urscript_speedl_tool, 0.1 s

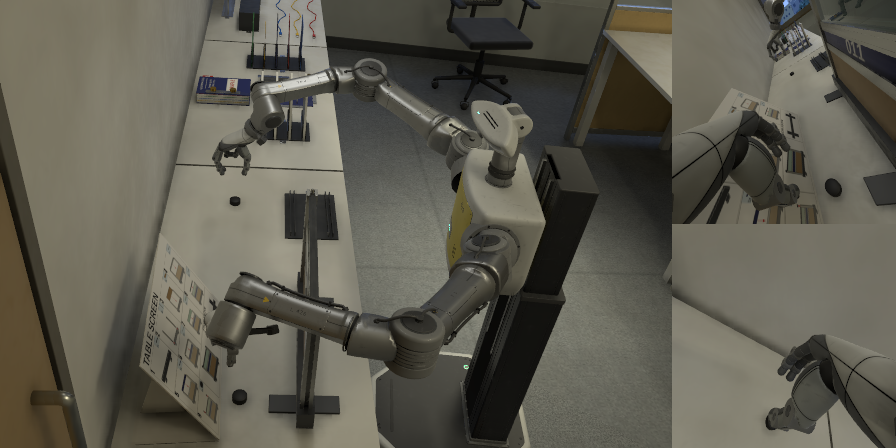R -212 1137 1701, 3 100 1, -99 3 11, 49, tips 13 18 134, 26 83 135, 7 83 135, -11 43 71. L -135 1127 980, 1 100 5, 35 4 -93, 49, tips 13 -18 134, 26 -83 135, 7 -84 135, -11 -44 72. Base. Camera 1317, 6 61 79, 100 -9 0

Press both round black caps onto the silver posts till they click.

speedl(in_tool([-0.162, 0.033, 0.183, 0.01, -0.05, -0.01]), a=5) # right
rq_move(134) # right
set_thumb([0.000, 0.000, 0.000]) # right
set_index([0.000, 0.000, 0.000]) # right
set_middle([0.000, 0.000, 0.000]) # right
set_ring([0.000, 0.000, 0.000]) # right
speedl(in_tool([0.043, 0.003, 0.219, 0.04, -0.02, 0.54]), a=5) # left
rq_move(135) # left
set_thumb([0.000, 0.000, 0.000]) # left
set_index([0.000, 0.000, 0.000]) # left
set_middle([0.000, 0.000, 0.000]) # left
set_ring([0.000, 0.000, 0.000]) # left
set_base([0.000, 0.000, 0.00])
